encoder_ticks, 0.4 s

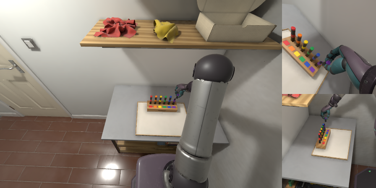R joints 10 41 -14 98 -105 -30 82, 598 -117 198, 0 0 -100, 96 27 0, 9, tips 15 34 124, 24 57 125, 6 58 125, -10 42 56, -22 41 51. Torso joints 786. Base. Camera 20 156 868, 65 2 -76, 3 -100 0
2167,2518,1893,3159,856,1712,2976,9,15,34,124,24,57,125,6,58,125,-10,42,56,-22,41,51,786,0,0,2048

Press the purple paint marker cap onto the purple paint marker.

2154,2532,1896,3142,862,1724,2993,0,15,43,122,23,53,124,6,53,123,-10,43,55,-21,41,51,786,0,0,2048
